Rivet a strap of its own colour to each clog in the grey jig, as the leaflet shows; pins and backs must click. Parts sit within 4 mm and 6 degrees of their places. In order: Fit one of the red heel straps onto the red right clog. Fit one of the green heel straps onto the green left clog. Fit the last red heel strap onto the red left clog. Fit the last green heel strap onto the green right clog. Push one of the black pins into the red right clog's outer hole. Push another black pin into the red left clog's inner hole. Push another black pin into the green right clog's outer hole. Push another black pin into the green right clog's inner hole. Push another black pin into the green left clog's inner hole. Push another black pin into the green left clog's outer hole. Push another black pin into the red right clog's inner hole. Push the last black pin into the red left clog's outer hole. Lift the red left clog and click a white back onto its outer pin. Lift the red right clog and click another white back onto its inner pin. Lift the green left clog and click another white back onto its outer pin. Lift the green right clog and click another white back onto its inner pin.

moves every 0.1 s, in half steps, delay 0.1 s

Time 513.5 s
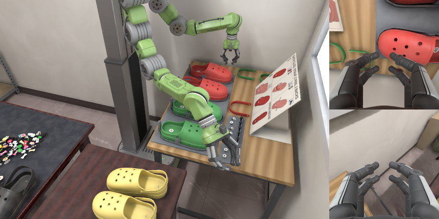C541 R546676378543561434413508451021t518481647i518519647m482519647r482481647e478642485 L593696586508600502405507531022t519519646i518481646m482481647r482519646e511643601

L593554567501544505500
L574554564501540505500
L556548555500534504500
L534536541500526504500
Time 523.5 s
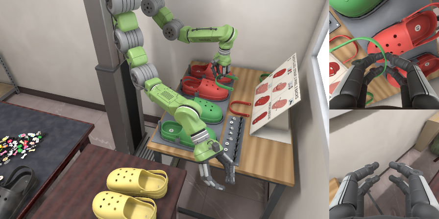C541 R538676360543561434413508451021t518481647i518519647m482519647r482481647e469642467 L563691538496600507436492576000t519507645i518493646m482493646r482508646e503638576

L386478441500494507500
L384482445501494510500e469486505
L381490450501494510500
L382500453501494510500
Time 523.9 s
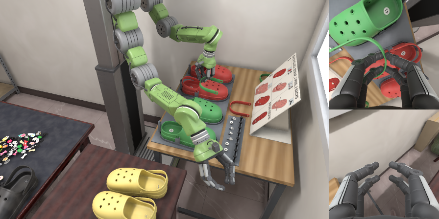C541 R538676360543561434413508451021t518481647i518519647m482519647r482481647e469642467 L539686525491599508433488574000t519507645i518493646m482493646r482508646e494635577

L382514464500494512500
L387526472499492513500
L401536484499492513500
L421538493500494512500
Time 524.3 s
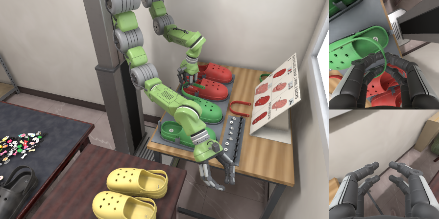C541 R538676360543561434413508451021t518481647i518519647m482519647r482481647e469642467 L515690517484598508431483570000t519507645i518493646m482493646r482508646e489633580

L444534500499496509500
L466526503499496506500
L484514504
hold
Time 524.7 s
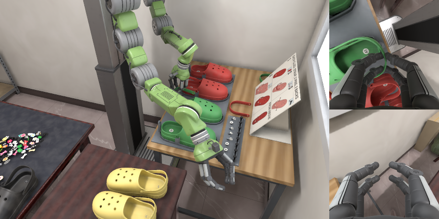C541 R538676360543561434413508451021t518481647i518519647m482519647r482481647e469642467 L504696517479597508430479568000t519507645i518493646m482493646r482508646e487635583

L499500502499500502500
hold
L499500502
L499506502
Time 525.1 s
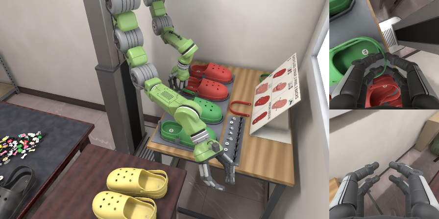C541 R538676360543561434413508451021t518481647i518519647m482519647r482481647e469642467 L504697517478597507430479568000t519507645i518493646m482493646r482508646e487635583

L498516499
L498522499
L497524501
L499522502
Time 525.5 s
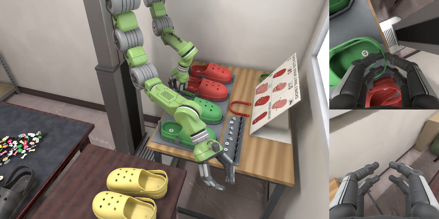C541 R538676360543561434413508451021t518481647i518519647m482519647r482481647e469642467 L504700516478597507430479568000t519507645i518493646m482493646r482508646e487636582

Re500498500 L499522502e501516498
L499520502
L499516502
L498512503
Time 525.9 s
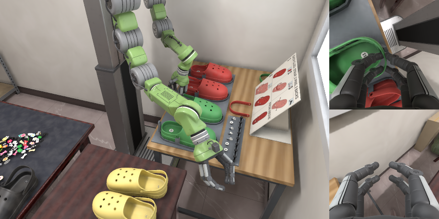C541 R538676360543561434413508451021t518481647i518519647m482519647r482481647e469642467 L504705516478597507430479568000t519508645i518493646m482493646r482508646e487639582

L498508503t499486492i501523486m501522488r501476487
L499504502t500495498i500508497m500508497r500491497
Lt500501500i500499500m500499500r500501500
Lt500501500i500499500m500499500r500501500
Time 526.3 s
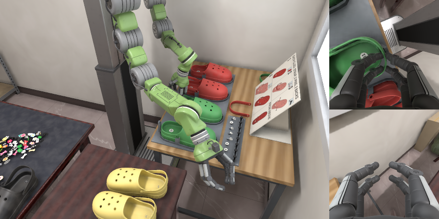C541 R538676360543561434413508451021t518481647i518519647m482519647r482481647e469642467 L504707516478597507430479568000t519508645i518492646m482492646r482508647e487639582

Lt500502500i500499500m500499500r500502500
Lt500502499i500499499m500499499r500502499
Lt500505500i500494499m500494499r500505499
Lt500506501i500493500m500493500r500506500
Lr500505500
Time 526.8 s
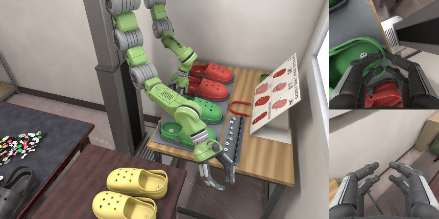C541 R538676360543561434413508451021t518481647i518519647m482519647r482481647e469642467 L504707516478597507430479568006t519512645i518490646m482489646r482512646e487639582

Lt499502501i500497501m500497501
Lr500501500
hold
Lm500501500
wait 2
L501498503504500505500
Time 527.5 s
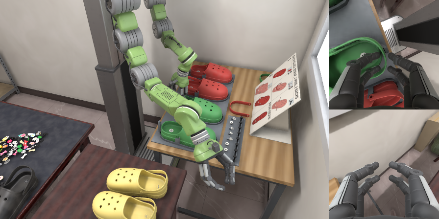C541 R538676360543561434413508451021t518481647i518519647m482519647r482481647e469642467 L504707516478597507430479568016t518516646i518484647m482484647r482516646e487639582

L501496503508500507500
L500496500508498507500
L499498502507498504500
L499500502503500502500
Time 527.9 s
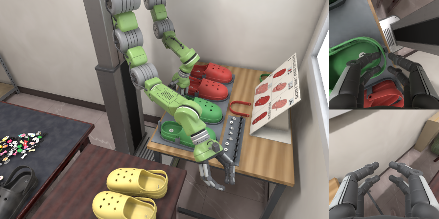C541 R538676360543561434413508451021t518481647i518519647m482519647r482481647e469642467 L504706516474596512430473566016t518516646i518484647m482484647r482516646e489638579

L498500503
hold
Lt500498500i500503500m500503500r500498500
Lt500496500i500505500m500505500r500496500
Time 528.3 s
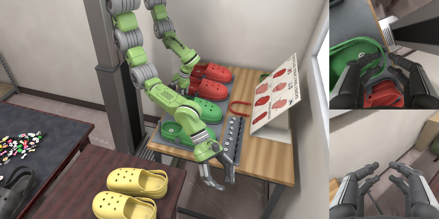C541 R538676360543561434413508451021t518481647i518519647m482519647r482481647e469642467 L504706516473596513431472566016t518516646i518484647m482484647r482516646e489638578

Lt500496500m500505500
Lt500496500i500505500m500505500r500496500
Lt500496500i500505500m500505500r500496500
Lt500496500i500505500m500506500r500496500
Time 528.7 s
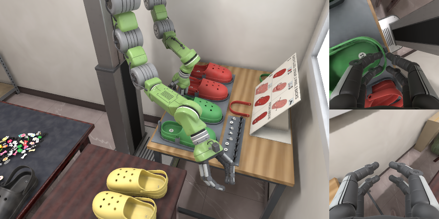C541 R538676360543561434413508451021t518481647i518519647m482519647r482481647e469642467 L504706516473596513431472566006t518511646i518489647m482489647r482512646e489638578

Lt501500500i500505500m500501499r500496500
Lt500501500i500501500m500500499r500495500
Lt500494498i500507497m500509496r500494497
Lt500486494i500518490m500521490r500483491
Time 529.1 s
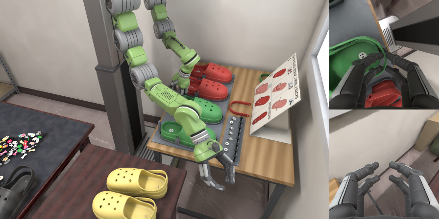C541 R538676360543561434413508451021t518481647i518519647m482519647r482481647e469642467 L504706516473596513431472566004t518511647i518492647m482490647r482509647e489638578

Lt500483492i500523487m500526487r500478488
hold
Lt500483491i500525486m500526486r500476487
Lt500481489i500527483m500529483r500473484
Lt500479488i500530481m500531481r500471482
hold
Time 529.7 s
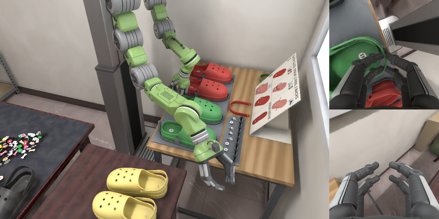C541 R538676360543561434413508451021t518481647i518519647m482519647r482481647e469642467 L504706516473596513431472566000t519508646i518493646m482493646r482508646e489638578

L499492502
L498482503
L498474503
L494466503t499482490i500527484m500528483r500474485
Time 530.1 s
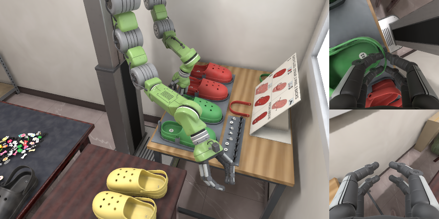C541 R538676360543561434413508451021t518481647i518519647m482519647r482481647e469642467 L504705516473596513431472566000t519508646i518493646m482493646r482508645e489638578

L490456501t499480489i500530482m500531481r500471483
L488452497499502502500t499485493i500522488m500524487r500479489
L491460495497502501500t500485492i500523487r500478488
L498476496497500498500t500486493i500522488m500523488r500480489
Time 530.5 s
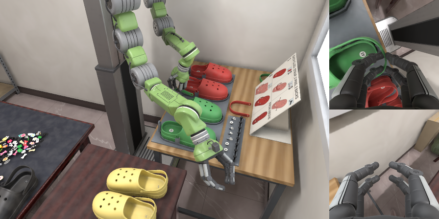C541 R538676360543561434413508451021t518481647i518519647m482519647r482481647e469642467 L502696516473596512431472567000t519508646i518493646m482493646r482508646e489634579

L503492499498498496500
L507504500
L509514505498498499500
L508516509498496499500
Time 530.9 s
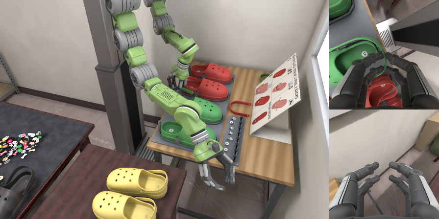C541 R538676360543561434413508451021t518481647i518519647m482519647r482481647e469642467 L503694515475596511430474567000t519508646i518493646m482493646r482508646e488633579

L504512509498498499500
hold
L501500503
hold
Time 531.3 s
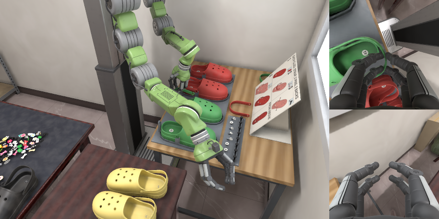C541 R538676360543561434413508451021t518481647i518519647m482519647r482481647e469642467 L504696516475596509429475566000t519508646i518493646m482493646r482508646e488634581

L499500502
L499508502498500499500
L501516503
L501522503497502501500
L501524503496502500500
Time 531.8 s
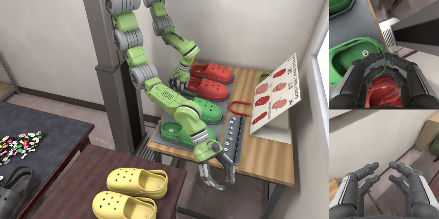C541 R538676360543561434413508451021t518481647i518519647m482519647r482481647e469642467 L505698516475597509429476566000t519508646i518493646m482493646r482508646e488635581

L499524502
L499522502
L499520502
L498518503
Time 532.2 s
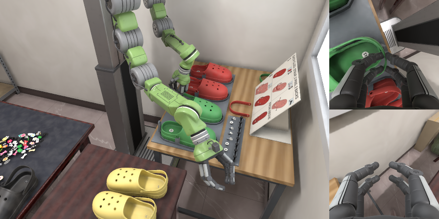C541 R538676360543561434413508451021t518481647i518519647m482519647r482481647e469642467 L505703516475597507430477567000t519508646i518493646m482493646r482508646e488637581

L498514503
L499508502500500500500t499489495i500516492m500518491r500484493
Lt500496499i500506498m500506498r500494498
Lt500501500i500499500m500499500r500501500
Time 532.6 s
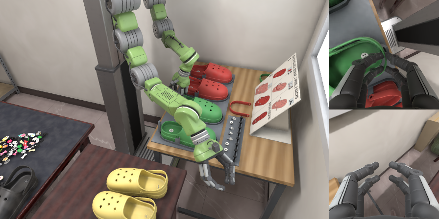C541 R538676360543561434413508451021t518481647i518519647m482519647r482481647e469642467 L505706516475597508430477567000t519508646i518493646m482493646r482509646e488638581

Lt500501500i500499500m500499500
Lt500502499i500498499m500498499r500501499
Lt500502499i500498499m500498499r500502499
Lt500505500i500493500m500493500r500505500
Lt500505500r500506500
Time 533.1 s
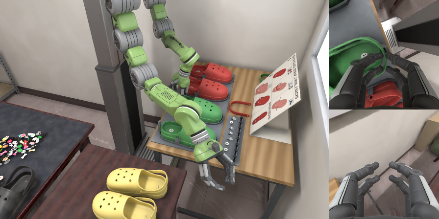C541 R538676360543561434413508451021t518481647i518519647m482519647r482481647e469642467 L505707516475597508430477567005t519511646i518491646m482490646r482511646e488638581

Lr500504501
Lt500501500
hold
hold
L498490503
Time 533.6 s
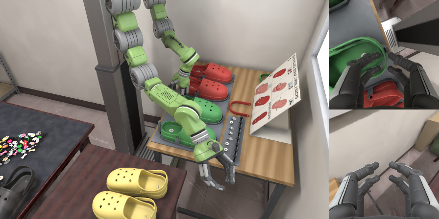C541 R538676360543561434413508451021t518481647i518519647m482519647r482481647e469642467 L505707516475597508430477567016t519516646i518484646m482484647r482517647e488638581

L501480503t500503500i500497500m500497500r500502500
L506470501
L516464500499498497500e503494495
L540464495501494491500e507494488
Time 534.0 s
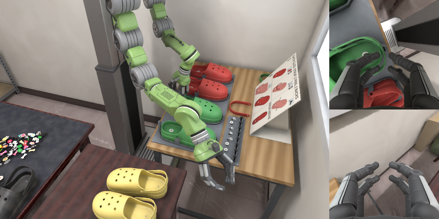C541 R538676360543561434413508451021t518481647i518519647m482519647r482481647e469642467 L505703516475597507430477567019t519518646i518483646m482482647r482518647e488637581

L565468491501492487500r500501500e514494480
L592474489498486483500e520496473
Re500502500 L612482491499480478500e526504471
L625492496497472477500
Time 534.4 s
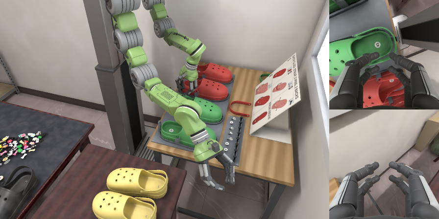C541 R538676360543561434413508451021t518481647i518519647m482519647r482481647e469642467 L519696514483598505424484562021t519519646i518481647m482481647r482519647e491636577

L629502501497466477500
L630516503498460480500
L629526501496454484500
L625540496497450489500
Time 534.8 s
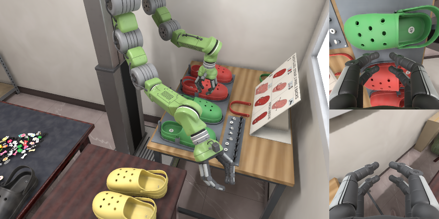C541 R538676360543561434413508451021t518481647i518519647m482519647r482481647e469642467 L547697513497600502409496542021t519519646i518481647m482481647r482519647e499637571

L618548487497450494500
L602548483498454496500
L583542481498462499500
L557532482498474499500
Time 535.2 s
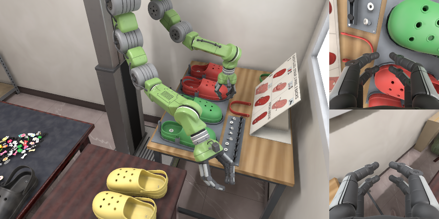C541 R538676360543561434413508451021t518481647i518519647m482519647r482481647e469642467 L572706511500600500400500508021t519519646i518481647m482481647r482519647e514635561

L533520487498484499500
L514508496
hold
hold
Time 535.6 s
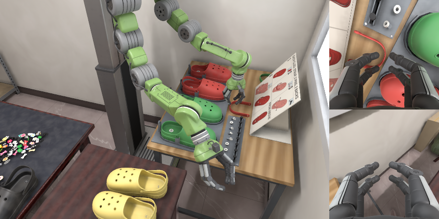C541 R538676360543561434413508451021t518481647i518519647m482519647r482481647e469642467 L581711508499600500400499494021t519519646i518481647m482481647r482519647e523632556

hold
R499498502
L499500502
L500500500
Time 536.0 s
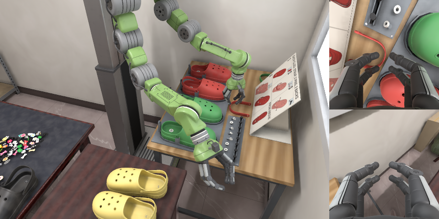C541 R538676360543561434413508451021t518481647i518519647m482519647r482481647e469642467 L581711508500600500400500494021t519519646i518481647m482481647r482519647e522632556

hold
L497500501
hold
L498500503
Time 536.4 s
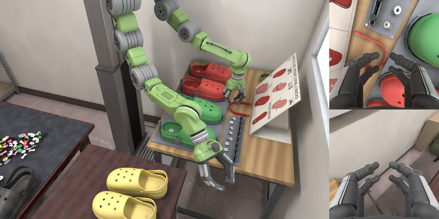C541 R538676360543561434413508451021t518481647i518519647m482519647r482481647e469642467 L581711507500600500400500494021t519519646i518481647m482481647r482519647e523632556

hold
L500506504
L498520503
L498532503
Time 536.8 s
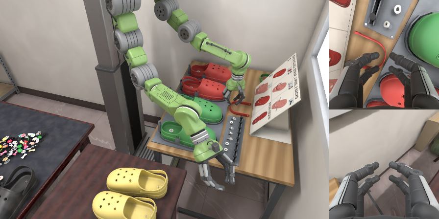C541 R538676360543561434413508451021t518481647i518519647m482519647r482481647e469642467 L581713508500600500400500494021t519519646i518481647m482481647r482519647e523632556

L500538504
L500538504
L498530503
L498520503
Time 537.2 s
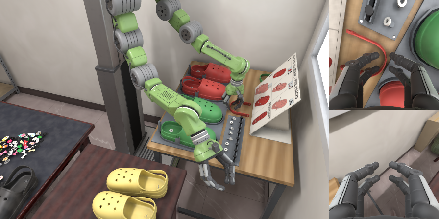C541 R538676360543561434413508451021t518481647i518519647m482519647r482481647e469642467 L581721508499600500400499494021t519519646i518481647m482481647r482519647e524633555

L498514503
L499506502
hold
hold
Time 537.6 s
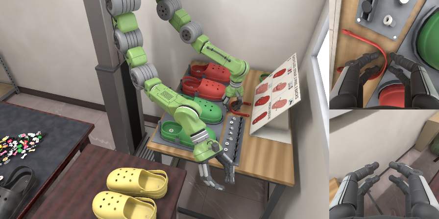C541 R538676360543561434413508451021t518481647i518519647m482519647r482481647e469642467 L581723508500600500400500494021t519519646i518481647m482481647r482519646e525633554

hold
Lt500496500i500505500m500505500r500496500
hold
Lt500496500i500505500m500505500
Lt500496501i500505500m500505500r500496501
Lt500496501i500505500m500505500
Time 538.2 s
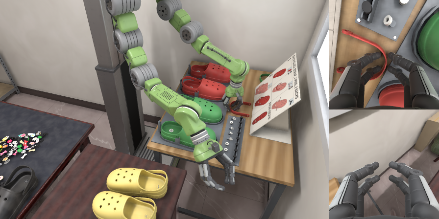C541 R538676360543561434413508451021t518481647i518519647m482519647r482481647e469642467 L581723508500600500400500494013t519515646i518486647m482485647r482516646e525633554

L498502503t500496500i500505500m500505500r500496501
Lt500494500i500505500m500505500r500495500
Lt500494500i500505500m500505500r500495500
Lt500499500i500501500m500506500r500495500
